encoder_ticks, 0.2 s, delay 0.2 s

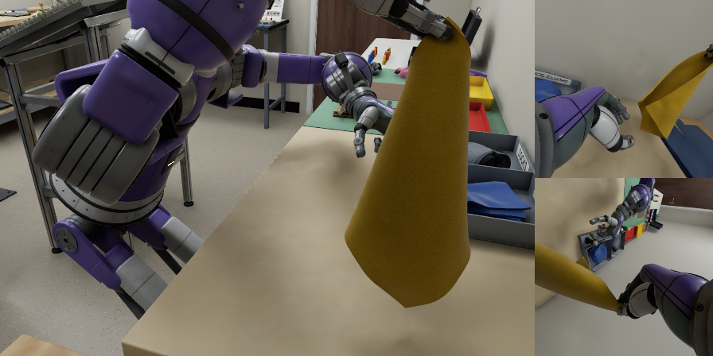R joints 138 61 -51 99 98 -79 -72, 552 -247 387, 88 -10 -46, 0 98 -20, 0, tips 13 40 125, 21 51 126, 6 49 125, -10 43 56. L joints 113 46 -77 127 46 -37 117, 489 -69 161, -8 -90 -42, -100 9 0, 30, tips 15 -25 124, 24 -69 125, 6 -69 125, -10 -40 66. Torso joints 303. Base. Camera 544 -778 455, -30 84 -45, 94 33 0
3622,2738,1467,3179,3163,1155,1224,0,13,40,125,21,51,126,6,49,125,-10,43,56,3335,2571,1170,3491,2573,1626,3379,30,15,-25,124,24,-69,125,6,-69,125,-10,-40,66,303,0,0,2048

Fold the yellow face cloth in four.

3626,2728,1470,3156,3188,1132,1203,0,19,72,110,19,34,118,5,35,118,-10,43,55,3335,2571,1170,3490,2573,1627,3379,30,15,-25,124,24,-69,125,6,-70,125,-10,-40,66,303,0,0,2048
